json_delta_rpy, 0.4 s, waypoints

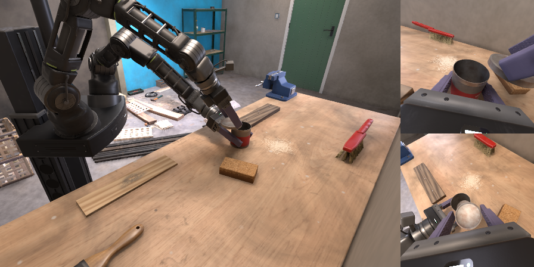R 647 -226 128, 53 18 -83, 33 -94 0, 72. L 704 -200 31, 72 -59 -37, -63 -78 0, 71. Camera 528 -906 463, 1 86 -50, 100 -1 1

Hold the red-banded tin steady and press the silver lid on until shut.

{"right": {"position": {"x": 35.1, "y": 29.2, "z": -9.5}, "rotation": {"roll": 0.1, "pitch": 0.0, "yaw": -0.2}, "grip": 0.57}, "left": {"position": {"x": 0.2, "y": -0.2, "z": -0.1}, "grip": 0.56}}
